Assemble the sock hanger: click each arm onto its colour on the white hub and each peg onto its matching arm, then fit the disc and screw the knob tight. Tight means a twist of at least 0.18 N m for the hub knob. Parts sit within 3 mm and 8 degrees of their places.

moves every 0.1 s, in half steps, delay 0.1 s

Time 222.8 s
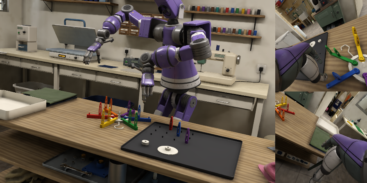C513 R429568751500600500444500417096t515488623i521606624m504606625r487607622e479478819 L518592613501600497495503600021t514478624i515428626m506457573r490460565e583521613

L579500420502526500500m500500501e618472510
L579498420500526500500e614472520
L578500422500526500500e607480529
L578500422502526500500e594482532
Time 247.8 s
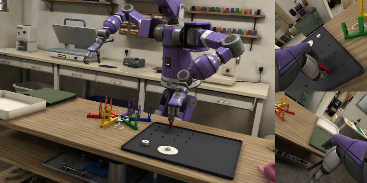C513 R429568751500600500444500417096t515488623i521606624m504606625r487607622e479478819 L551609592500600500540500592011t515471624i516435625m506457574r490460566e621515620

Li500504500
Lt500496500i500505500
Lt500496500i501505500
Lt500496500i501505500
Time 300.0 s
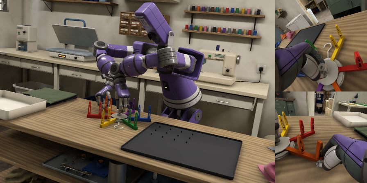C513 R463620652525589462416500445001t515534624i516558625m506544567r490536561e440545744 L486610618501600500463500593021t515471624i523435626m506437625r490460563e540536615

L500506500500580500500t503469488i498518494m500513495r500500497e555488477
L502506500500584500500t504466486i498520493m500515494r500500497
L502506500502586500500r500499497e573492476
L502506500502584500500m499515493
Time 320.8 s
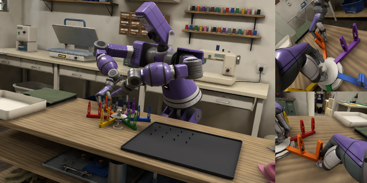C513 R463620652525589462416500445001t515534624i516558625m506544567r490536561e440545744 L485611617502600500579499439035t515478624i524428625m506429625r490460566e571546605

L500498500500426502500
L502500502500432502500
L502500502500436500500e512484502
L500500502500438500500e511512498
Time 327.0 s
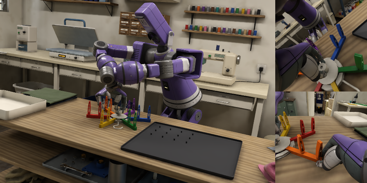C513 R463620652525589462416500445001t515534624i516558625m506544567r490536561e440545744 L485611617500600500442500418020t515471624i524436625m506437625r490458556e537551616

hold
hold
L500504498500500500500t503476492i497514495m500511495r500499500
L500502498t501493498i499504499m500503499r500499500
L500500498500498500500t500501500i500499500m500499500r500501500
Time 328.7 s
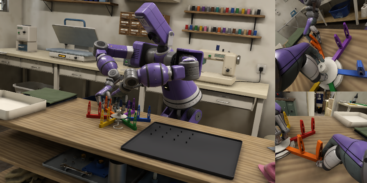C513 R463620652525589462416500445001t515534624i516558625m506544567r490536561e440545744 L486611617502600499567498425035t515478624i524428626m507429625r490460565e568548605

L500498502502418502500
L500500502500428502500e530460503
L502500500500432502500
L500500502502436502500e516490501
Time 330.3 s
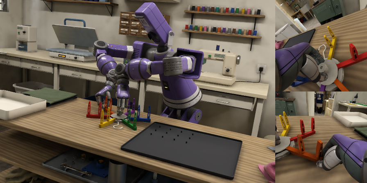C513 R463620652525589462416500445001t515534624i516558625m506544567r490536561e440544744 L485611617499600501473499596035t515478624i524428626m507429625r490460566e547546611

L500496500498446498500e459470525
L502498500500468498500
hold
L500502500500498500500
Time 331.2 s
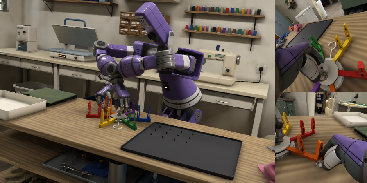C513 R463620652525589462416500445001t515534624i516558625m506544567r490536561e440544744 L485611617500600500441500581030t515476624i523432626m507431626r490460566e538540616

Lt500496500m500506500
L500500502500502500500t500496500i500502499m500501499
Lt500497500i500505499m500502499
L500502500500504500500t501484495i499512496m499509496r500500498
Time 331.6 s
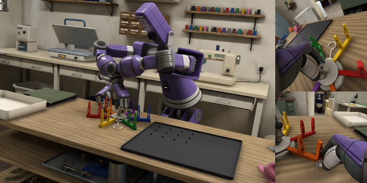C513 R463620652525589462416500445001t515534624i516558625m506544567r490536561e440544744 L485611618500600500442500582025t515473625i524434626m507434626r490460566e537540616

L500504500500512500500t503473490i497518494m499515494r500500497
L500504500500526500500t503467486i497519493m499517492
L500506500500546500500r500500497e520486489
L500508500500560500500i497520493m499517493r500500497
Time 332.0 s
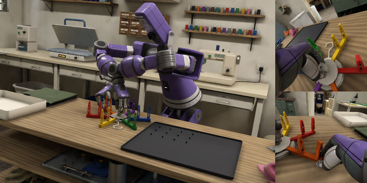C513 R463620652525589462416500445001t515534624i516558625m506544567r490536561e440544744 L485611618500600500455500589020t516471624i524437625m506435625r490459563e539539615

L500506500500566500500i496519493
L500506500502570500500r500499497
L500506500502570500500e554490479
L502506500500568500500
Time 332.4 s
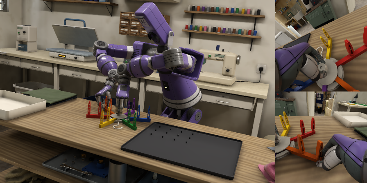C513 R463620652525589462416500445001t515534624i516558625m506544567r490536561e440544744 L485611618500600500502500600019t515471624i524437625m505436625r490459559e547536612

L502506500500570498500r500499498
L502508498500570498500e560496484
L502508498500570500500e561496486
L502508498502570500500
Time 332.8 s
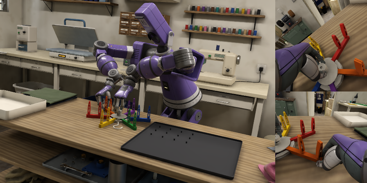C513 R463620652525589462416500445001t515534624i516558625m506544567r490536561e440545744 L485611618500600499552500586019t515471624i524437625m505436625r490458557e559535608

L502508498502570500500
L502508500500570500500
L502508498500568498500e548518494
L502508498502570498500m501516493r500499499e539518497
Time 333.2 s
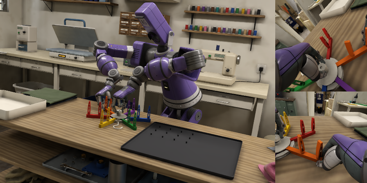C513 R463620652525589462416500445001t515534624i516558625m506544567r490536561e440544744 L485611618500600499587500549019t515471624i524437625m505436625r490458557e572535606

L502510498502570498500e531514497
L502510498500568500500e516510499
L502510498500566500500
L502510498500564498500e496520497
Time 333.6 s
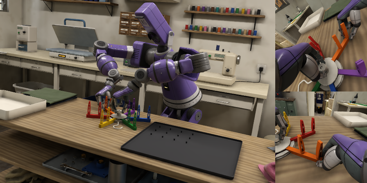C513 R463620652525589462416500445001t515534624i516558625m506544567r490536561e440544744 L485611618500600499600500500020t515471624i524437625m506436625r490457556e579538605

L502512498500566498500e492540497
L502512498502570498500
L502512498502570500500
L500512498502570500500
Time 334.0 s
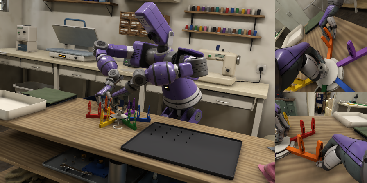C513 R463620652525589462416500445001t515534624i516558625m506544567r490536561e440544744 L485611618500600500588500453020t515472624i524437625m506436625r490457556e577544605

L500512498500572498500
L500512498500570498500e440516506
L500512498500570498500
L502512498500570498500
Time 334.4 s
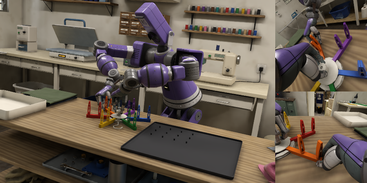C513 R463620652525589462416500445001t515534624i516558625m506544567r490536561e440544744 L485611617499600500553500415020t517471624i524437625m506437625r490457556e568549605

L502512498500566498500t499467486i497519493m500514494
L502512498500564498500
L502510498500548498500e453502516
L502510498500530498500
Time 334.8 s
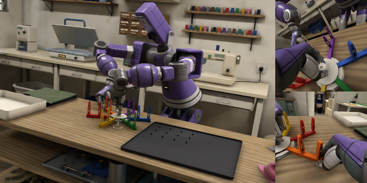C513 R463620652525589462416500445001t515534624i516558625m506544567r490536561e440544744 L485611618499600501509501400019t519471624i524437625m507437624r490457556e554551608

L502510498498516500500
Lt496468486
L502510498
hold
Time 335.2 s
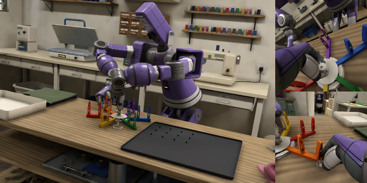C513 R463620652525589462416500445001t515534624i516558625m506544567r490536561e440544744 L485611618499600500500500400019t520471624i524437626m507437624r490457556e551551609

L502510498500502498500t494468487m499513495
L502512498500510498500
L502514498500520498500
L502514498500530498500
L502512498500538498500t493468486
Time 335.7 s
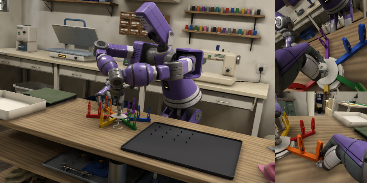C513 R463620652525589462416500445001t515534624i516558625m506544567r490536561e440544744 L485611618499600500491500400019t520471624i524437626m505437624r490457556e549551610

L500512498500534500500
L500512500500522500500
L500512500500512498500
Lt491468486
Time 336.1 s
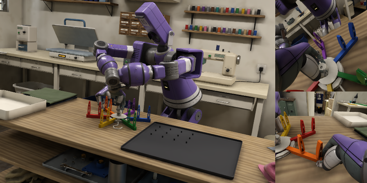C513 R464620652525589462416500445001t515534624i516558625m506544567r490536561e440544744 L485611617499600501472500404019t520471624i524437626m505437624r490457556e544552612

hold
hold
L502512500498510500500
L502512500498520500500t490468486
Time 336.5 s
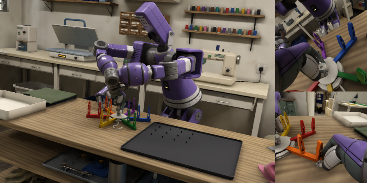C513 R463620652525589462416500445001t515534624i516558625m506544567r490536561e440544744 L485611617500600501470500405019t520471624i524437626m505437624r490457556e543552613

L500512500500530498500
L500512500500538498500e469500517
L500512500500536500500t489468486m501513495e473500514
L500512500500526500500e480500511
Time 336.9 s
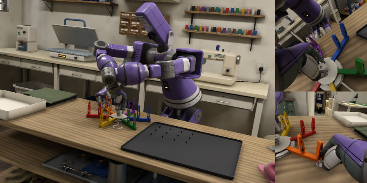C513 R464620653525589462416500445001t515534624i516558625m506544567r490536561e440544744 L485611617500600500451500413019t520471624i524437626m505437625r490457556e539551615

L500512500500514498500e486502508
hold
hold
hold
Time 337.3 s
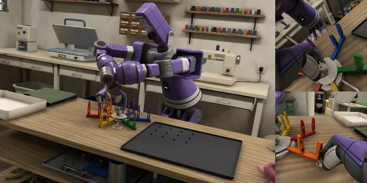C513 R464620653525589462416500445001t515534624i516558625m506544567r490536561e440545744 L485611617500600500445500417019t519471624i524437626m507437625r490457556e537551616

Rt501511497i502489497 L500508500t495476491i498514495m500510496
Rt500504499i500496499 L500506500t496492498i499505499m500503499
Rt500499500i500501500 L500504500t500501500i500499500m500499500
Ri500502500 L500500498t499501500i500499500
R498498502t500499500i500502500 Lt498502500i500499500m500498500
R497492506t500498500i499503500 L500498500500502500500t498502500i500498500m500498500
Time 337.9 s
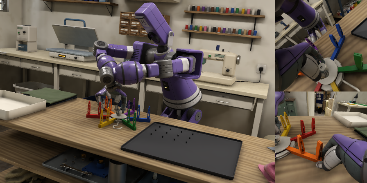C513 R463620652525589462416500445005t515532625i516560626m506544567r490536561e440544744 L485611617500600500444500417023t521473624i524435626m506435625r490457556e536551616

R494484511t500495500i499506500m500500501r500501501 Lt498505500i500493500m500495500r500501502
R489474516t500490500i499511500m500499503r500502503 L500492500t496511500i499488499m500489500r500501505
R486466524i500511500m500500505r500503503 L500476500t496516500i499485499m500485500r500501505
R483456526t500494500m500500505r500503503 L500458500t497517501i500484500m500483500r500501505
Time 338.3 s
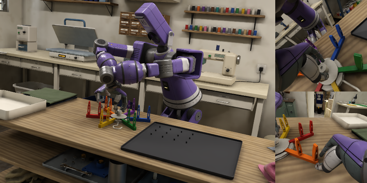C513 R461615655525589462416500445016t515525625i515568626m506543569r490537563e440542747 L485610617500600500443500418040t518481624i524426625m506426625r490458559e536550616

R486444522m500500502r500502502 L500434500t498513500i500486500m500486500r500501505
R489432516m500500502 L504414503r500501504
R492422513m500500502 L513400508r500501503e515446494
R492420513e512452535 L524398516e528444491
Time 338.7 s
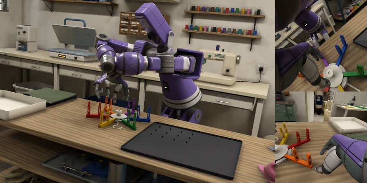C513 R459602660525589462416500445022t514521625i515573626m506543573r490540566e440533756 L486594618500600500443500418072t515496624i524410625m507410625r490459565e538544615

R492422513 L544404530e552450483
R494432513 L563424545e569464475
R495440507 L580446556e586474472
R497460506 L588474564e588486474
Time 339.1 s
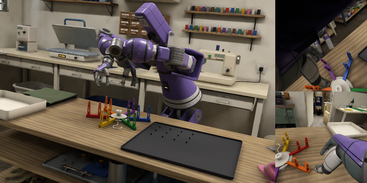C513 R457586662525589462416500445022t514521625i515573626m506543574r490540566e443523763 L496575625499600499443499418073t515497624i524409625m507410625r490460566e548533612

R495480503 L588490564e583492480
L581498561
L567502548
L552502537
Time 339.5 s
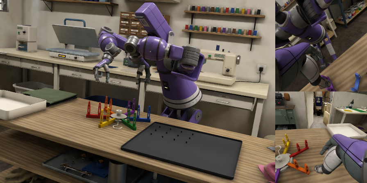C513 R456582663525589462416500445022t514521625i515573626m506543574r490540566e445520765 L514573639500600499443499418073t515497624i524409625m507410625r490460566e566531607

L529500521
R500500500
hold
hold
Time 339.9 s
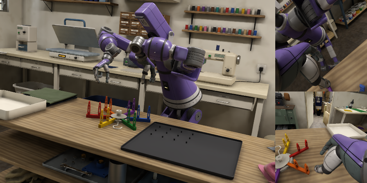C513 R456582663525589462416500445022t514521625i515573626m506543574r490540566e445520765 L520573642500600500443500418073t515497624i524409625m507410625r490460566e572532607

hold
hold
hold
hold
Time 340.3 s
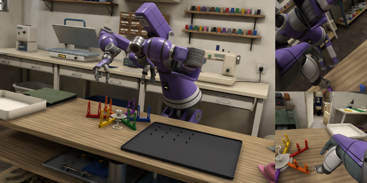C513 R456582663525589462416500445022t514521625i515573626m506543574r490540566e445520765 L520573642500600500443500418073t515497624i524409625m507410625r490460566e572532607

hold
hold
hold
hold
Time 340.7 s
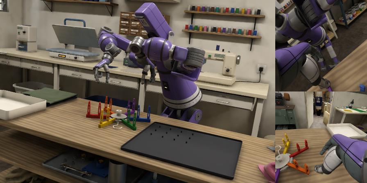C513 R456582663525589462416500445022t514521625i515573626m506543574r490540566e445520765 L520573642500600500443500418073t515497624i524409625m507410625r490460566e572532607

done
